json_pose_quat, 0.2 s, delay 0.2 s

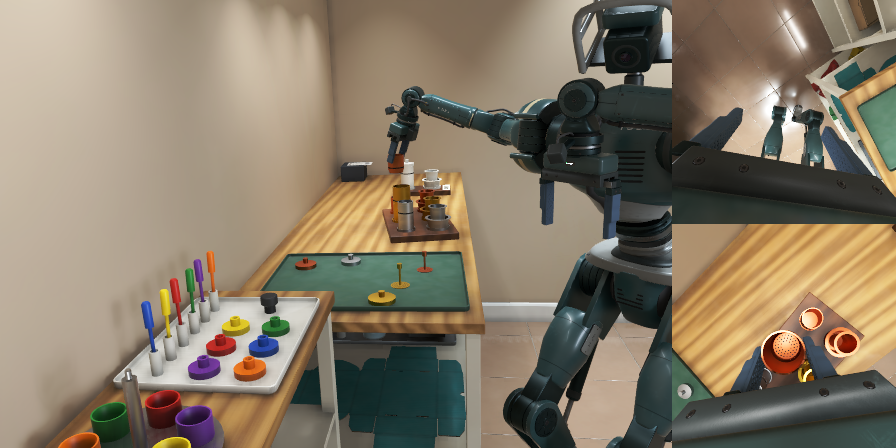R 58 -799 230, 12 -33 -94, -94 -33 -1, 52. L 392 143 251, 0 0 -100, 0 -100 0, 110. Base. Camera 1231 761 536, -49 -83 -26, -85 52 -7
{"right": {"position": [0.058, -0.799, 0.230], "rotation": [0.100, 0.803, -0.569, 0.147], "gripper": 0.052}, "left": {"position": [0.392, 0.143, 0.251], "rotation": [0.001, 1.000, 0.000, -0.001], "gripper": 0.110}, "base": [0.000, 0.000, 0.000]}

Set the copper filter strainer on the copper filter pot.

{"right": {"position": [0.058, -0.800, 0.230], "gripper": 0.045}, "left": {"position": [0.391, 0.143, 0.252], "rotation": [0.000, 1.000, 0.000, 0.000]}, "base": [-0.044, -0.051, -0.001]}
